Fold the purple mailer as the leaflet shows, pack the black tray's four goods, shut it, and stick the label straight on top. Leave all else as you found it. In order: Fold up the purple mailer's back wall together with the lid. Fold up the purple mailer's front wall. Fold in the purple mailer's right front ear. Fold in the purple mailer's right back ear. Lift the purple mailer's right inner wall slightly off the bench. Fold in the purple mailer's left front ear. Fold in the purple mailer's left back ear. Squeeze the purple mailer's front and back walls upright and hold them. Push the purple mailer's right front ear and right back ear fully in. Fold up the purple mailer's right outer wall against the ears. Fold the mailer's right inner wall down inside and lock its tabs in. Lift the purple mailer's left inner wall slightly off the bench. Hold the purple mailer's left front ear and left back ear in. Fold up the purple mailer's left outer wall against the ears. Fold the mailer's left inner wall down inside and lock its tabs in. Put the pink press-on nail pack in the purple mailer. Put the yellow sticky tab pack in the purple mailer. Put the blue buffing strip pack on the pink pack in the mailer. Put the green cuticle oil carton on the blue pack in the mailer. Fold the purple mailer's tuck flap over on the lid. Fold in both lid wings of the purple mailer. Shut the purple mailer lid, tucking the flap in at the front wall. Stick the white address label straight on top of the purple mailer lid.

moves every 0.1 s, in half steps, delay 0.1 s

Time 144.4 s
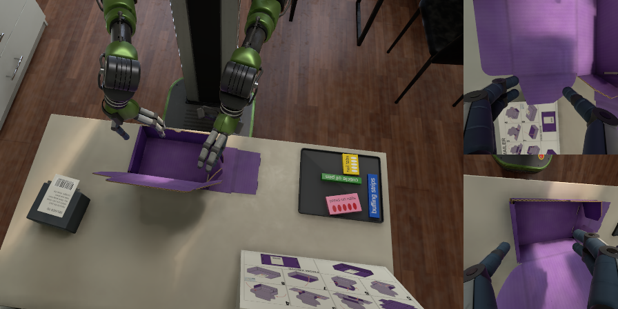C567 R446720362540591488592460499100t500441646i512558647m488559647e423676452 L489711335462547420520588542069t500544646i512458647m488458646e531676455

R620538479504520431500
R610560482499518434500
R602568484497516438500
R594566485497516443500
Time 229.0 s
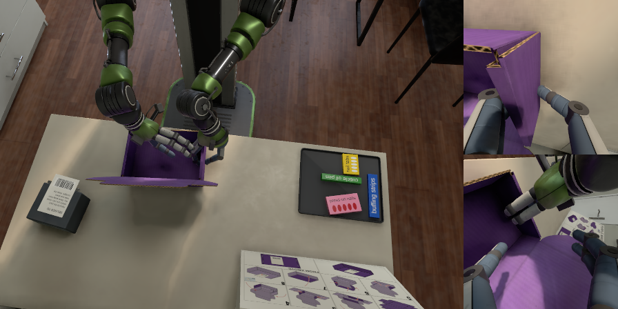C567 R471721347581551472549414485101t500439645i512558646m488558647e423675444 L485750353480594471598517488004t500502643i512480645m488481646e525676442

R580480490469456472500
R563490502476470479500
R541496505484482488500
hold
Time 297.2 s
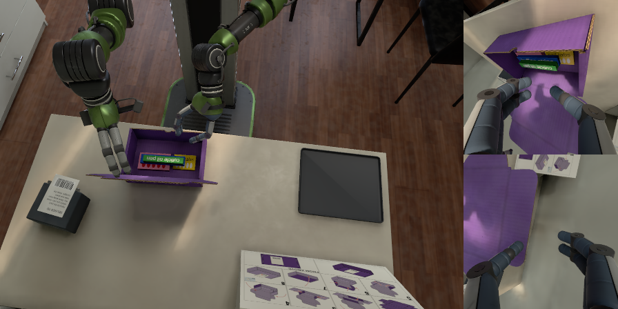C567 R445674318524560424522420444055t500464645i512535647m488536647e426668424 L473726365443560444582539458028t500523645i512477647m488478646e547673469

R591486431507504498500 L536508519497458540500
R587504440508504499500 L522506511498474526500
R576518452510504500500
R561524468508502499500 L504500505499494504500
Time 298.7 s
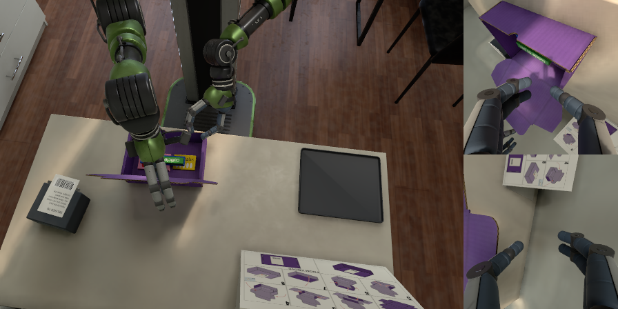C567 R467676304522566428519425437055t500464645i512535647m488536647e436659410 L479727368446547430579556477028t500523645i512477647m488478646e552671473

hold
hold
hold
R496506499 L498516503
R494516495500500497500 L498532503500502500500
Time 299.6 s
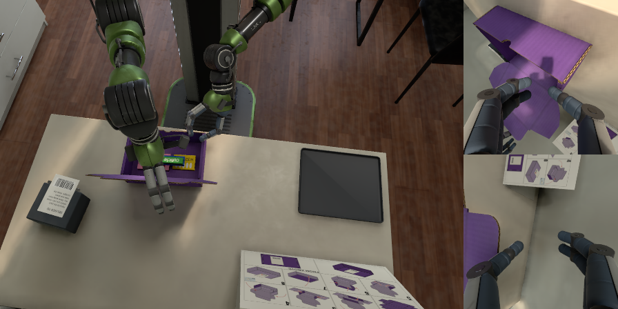C567 R466681303522565428519424437054t500465645i512535647m488536647e435659411 L478733368445546430579556475024t500518643i512477647m488478646e550671472

R501500528497502500500 Lt500507503
R502490554494502498500 Lt500510504
R504484575492500497500t500496501 Lt500512504
R503482587492500497500t500494501 Lt500514505
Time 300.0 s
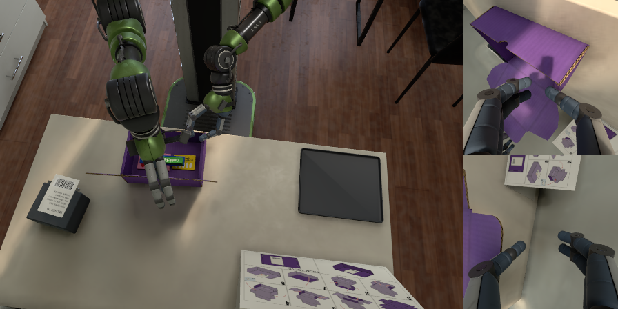C567 R467678310522564426518423439051t500468645i512535647m488536647e434662416 L479733368446546430579556475021t500515643i512477647m488478646e550672472

R505488591491500496500t500493501 Lt500516505
R504494592490500497500t500492501 Lt500517505
R504500592488500496500 Lt500519504
R504504592488500496500t500491500 Lt500520504
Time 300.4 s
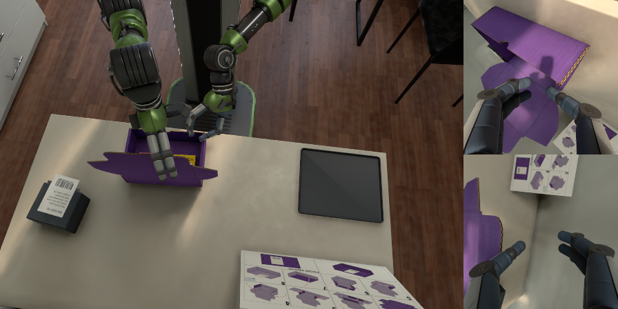C567 R467676323523560423517420443052t500467646i512535647m488536647e433669427 L478733368446546430579556475022t500517644i512477647m488478646e550672472

R503510590488502496500 Lt500521504
R504518588488502496500t500491500 Lt500522504
R503522587486500495500 Lt500522504
R502526584486500495500t500492500 Lt500523504
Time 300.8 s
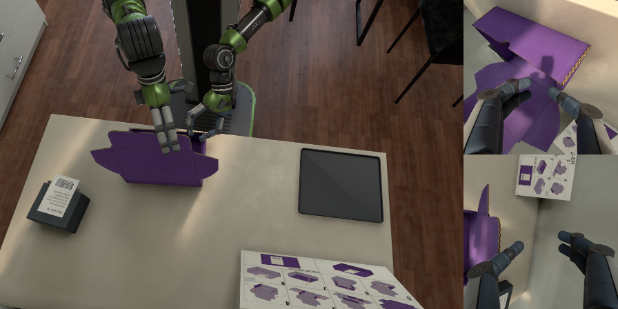C567 R468677339524554420515416448055t500463645i512535647m488536647e429674441 L478733368445545430579556475024t500519644i512477647m488478646e550672472

R502532581485500494500 Lt500524504
R503538577484500495500 Lt500524504
R503538577484500495500 Lt500525504
R501540576485500496500t500499501 Lt500526504
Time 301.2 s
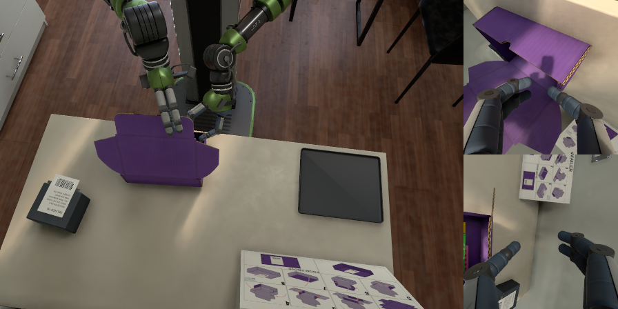C567 R469682350525548416514412454060t500458645i512535647m488536647e423676458 L478733368445546430579556475025t500520645i512477647m488478646e550672472

R501544573486500495500t500501501 Lt500527503
R502550568486500495500t500502501 Lt500527503
R501554566486500495500t500502500 Lt500528503
R503554560486500495500t500502500
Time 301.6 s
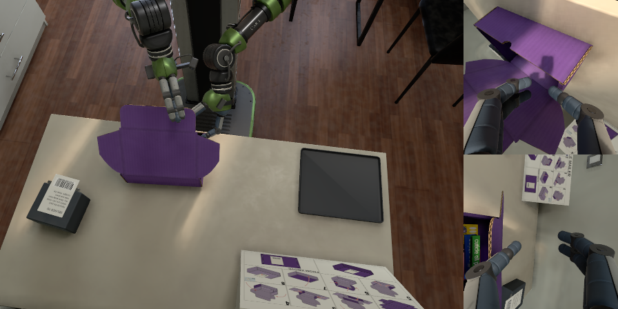C567 R469689361526541413511409460058t500460646i512535647m488536647e415676473 L478732368445545430579556475027t500521645i512477647m488478646e550672472

R502540541t500502499 Lt500528503
R500520520
R500490487502500501500t500501499 Lt500528503
R499466462508498503500 Lt500528503
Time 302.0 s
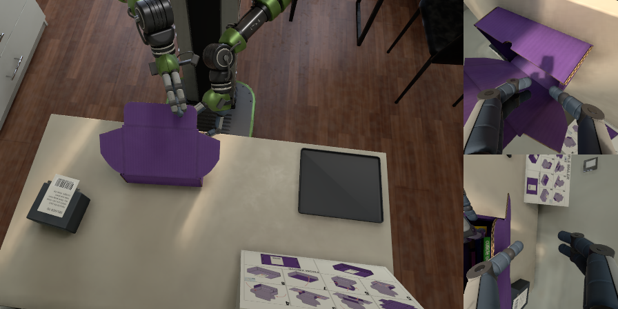C567 R469693366526538411510407464055t500464645i512535647m488536647e410675479 L478732368445545430579556475027t500522645i512477647m488478646e550672471

R499448442512500504500 Lt500529503
R498442436510500503500
R495438439498500499500
R495436444484500495500t500499501 Lt500529502
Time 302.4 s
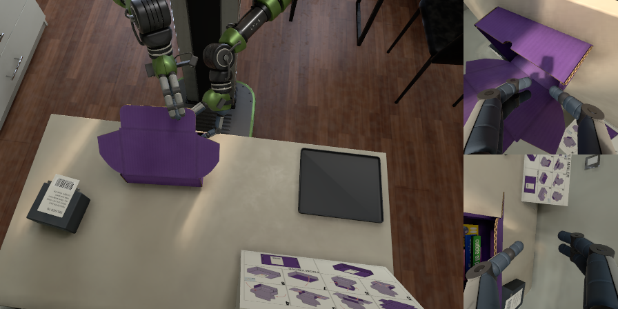C567 R469684358526542413512409460055t500464645i512535647m488536647e417676469 L478732368445546430579556475028t500522645i512477647m488478646e551672471

R493434450472500491500 L504526501t500530502
R492436454467500491500
R493452465473500493500
Rt500501500
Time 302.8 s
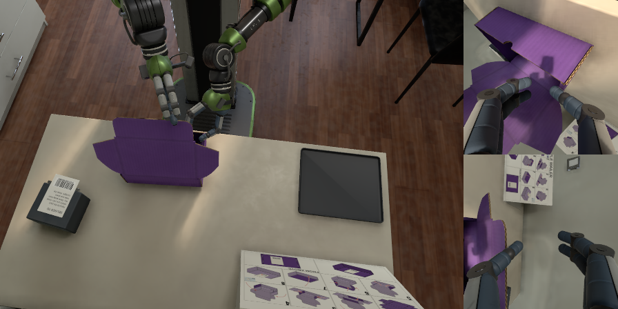C567 R468673350528526407507403475056t500463646i512535647m488536647e418676467 L477732368445546430579556475029t500523645i512477647m488478646e551672471

hold
hold
Lt500530502
hold
hold
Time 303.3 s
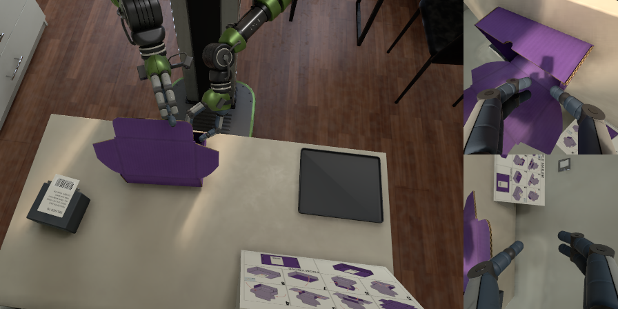C567 R467672350528524407507403477055t500463646i512535647m488536647e418676468 L477732368445546430579556475029t500523645i512477647m488478646e551672471

hold
R500504493
R502506491
R503506490
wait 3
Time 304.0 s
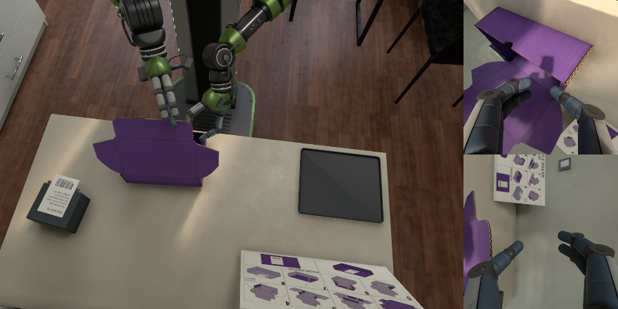C567 R468673349528524407507403477055t500463646i512535647m488536647e418676467 L477732368445546430579556475029t500523645i512477647m488478646e551672471

R501510506498500499500
R501516516494500498500
R501524526491498496500
R500524527490498497500
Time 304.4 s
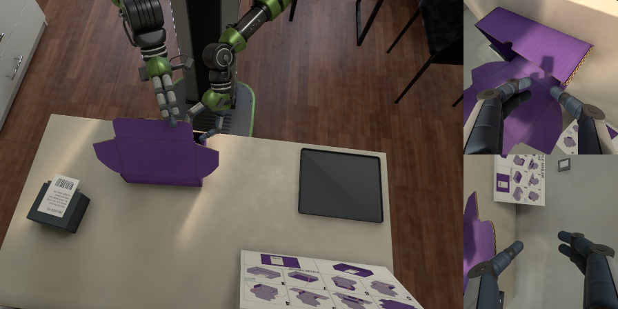C567 R468674351528521406506402480055t500463646i512535647m488536647e416676471 L477732368445546430579556475029t500523645i512477647m488478646e551672471

R500522520
R502518511496500499500
R501522516497500498500
R503528527497500498500
